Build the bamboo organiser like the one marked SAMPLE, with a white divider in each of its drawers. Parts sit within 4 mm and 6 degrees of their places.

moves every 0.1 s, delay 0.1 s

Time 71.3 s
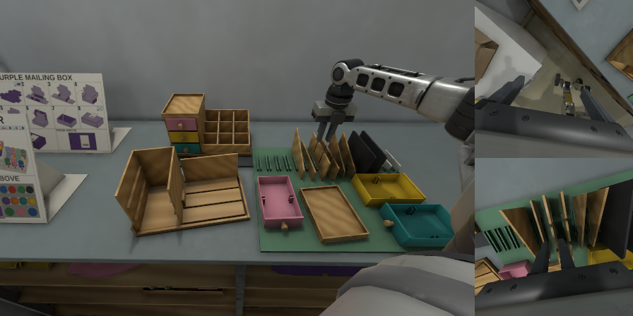C542 R569595378500600500600500501019e594535311 L380548260500600500586500550110e376521194 E470541

R500508500
R501517500e499500501
R501522500
R500522501
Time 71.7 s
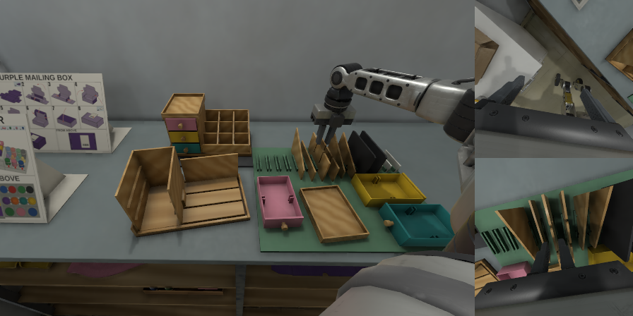C542 R570600378500600500600500501019e593535311 L380548260500600500586500550110e376521193 E470541

R500520500
R500515500
R500508500
hold
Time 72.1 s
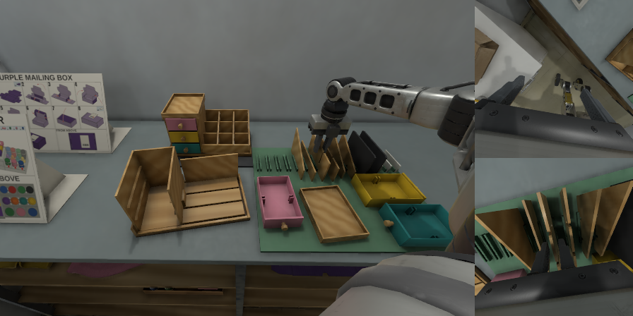C542 R570607378500600500600500501019e592537312 L380548260500600500586500550110e376521193 E470541

hold
R500500500500500500481
hold
hold
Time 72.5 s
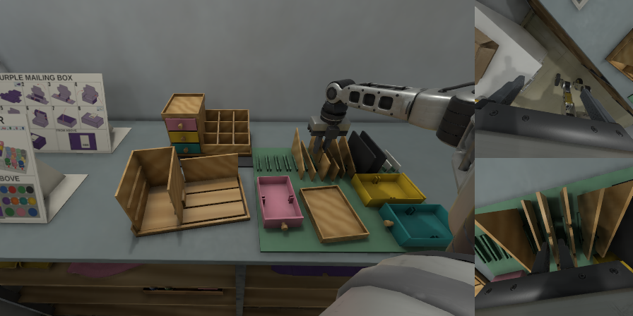C542 R570608379500600500600500500004e592537312 L380548260500600500586500550110e376521193 E470541

hold
R500498500
R500492500
R500483500
R500474500
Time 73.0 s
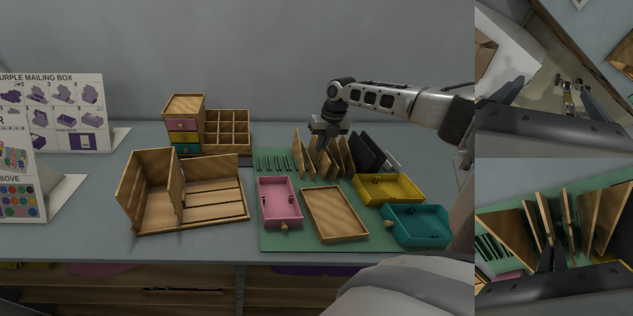C542 R570606378500600500600500501004e592537312 L380548260500600500586500550110e376521193 E470541

R500470500
R500474500
R500482500
R500491500
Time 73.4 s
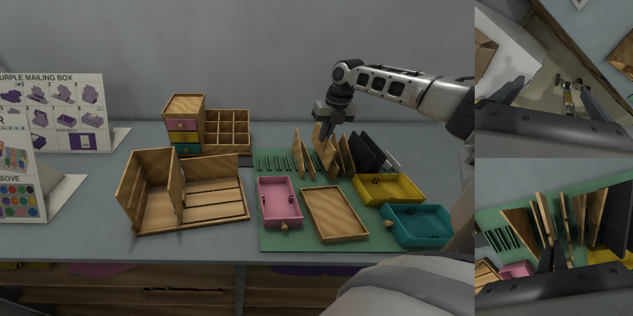C542 R570594378500600500600500501004e594534311 L380548260500600500586500550110e376521193 E470541

hold
hold
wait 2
R496492494500498500500
R491481488500496500500
